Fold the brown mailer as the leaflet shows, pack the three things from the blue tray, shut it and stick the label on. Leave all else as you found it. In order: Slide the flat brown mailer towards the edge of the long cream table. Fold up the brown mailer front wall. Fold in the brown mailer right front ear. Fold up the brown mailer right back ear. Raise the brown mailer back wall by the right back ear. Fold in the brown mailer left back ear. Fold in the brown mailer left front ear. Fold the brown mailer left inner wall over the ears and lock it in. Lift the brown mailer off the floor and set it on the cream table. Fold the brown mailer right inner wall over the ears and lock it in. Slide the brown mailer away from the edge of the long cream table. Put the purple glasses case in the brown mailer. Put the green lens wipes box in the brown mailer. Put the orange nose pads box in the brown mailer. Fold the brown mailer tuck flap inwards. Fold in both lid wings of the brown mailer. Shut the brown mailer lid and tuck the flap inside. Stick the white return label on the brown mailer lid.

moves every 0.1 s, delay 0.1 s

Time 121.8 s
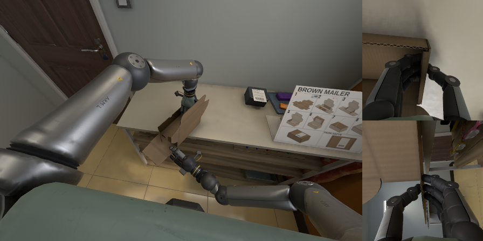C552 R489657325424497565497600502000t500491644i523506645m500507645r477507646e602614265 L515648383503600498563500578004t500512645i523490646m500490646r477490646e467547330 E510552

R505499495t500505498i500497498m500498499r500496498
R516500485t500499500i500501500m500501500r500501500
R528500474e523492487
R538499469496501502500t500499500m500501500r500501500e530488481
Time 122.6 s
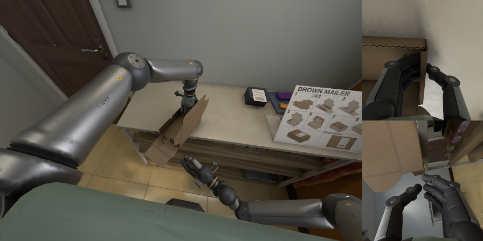C552 R510655312428501569492599490002t500489645i523508645m500509645r477509646e619606254 L515648383503600498563500578004t500512645i523489646m500490646r477491646e467547331 E510552

R544486489480508511500m500507501r500507500e531470475
R528491493488505507500t500495500e519479485
hold
R498499500500500500500m500501500
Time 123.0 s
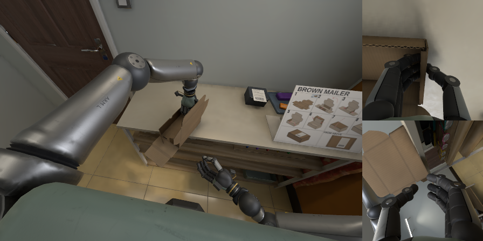C552 R528650308435511575476591466019t500481645i523518646m500518646r477518646e632594244 L515648383503600498563500578004t500512645i523489646m500490646r477491646e467547331 E510552

hold
R502498498499501501500t500498500i500502500m500502500r500502500 L498499499500499500500
R520493494491504504500t500495500i500506500m500505500r500506500 L497499498500492500500
R539488490483507508500t500491500i500509500m500509500r500509500 L495499496500485500500
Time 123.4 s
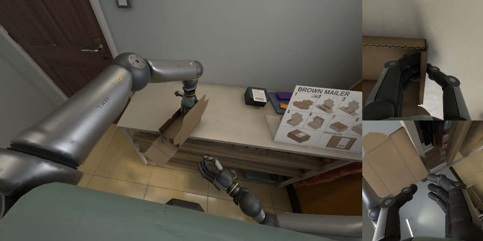C552 R529650307435512575475590465022t500479645i523519646m500519647r477519646e632594243 L515649383502600498562500578004t500512645i523489646m500490646r477491646e467547330 E510552

R547485488479509510500t500490500i500510500m500510500r500510500 L494499496500482500500i500511495r500512495
R547485489478509511500 L494499497500481500500
R541486493478509511500 L494499497500482500500
R537488496478509511500 L493500497500482500500
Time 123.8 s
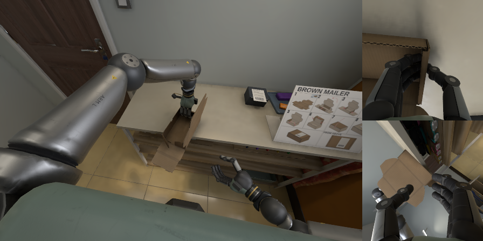C552 R548645303442526577458572445041t500470645i523529646m500529647r477529646e643576231 L513648382503600498541500591004t500512645i523490646m500490646r477490646e463548332 E510552

R531490500478509511500 L494500497500481500500
R527492504478510511500 L494499496500481500500
R522493507478509511500 L494499496500482500500
R518494509478509512500 L493500496500482501500
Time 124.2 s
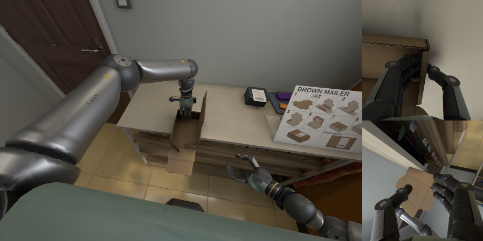C552 R563641304447542574440543433044t500468645i523530646m500530647r477530646e646559219 L511648381504600499514500599004t500512645i523490646m500490646r477490646e458549333 E510552

R516495511478509511500 L494500495500481501500
R514496512478509511500 L494500494500481500500
R512497514477509511500 L493500492500482500500
R510497515477509511500 L492500491500482501500
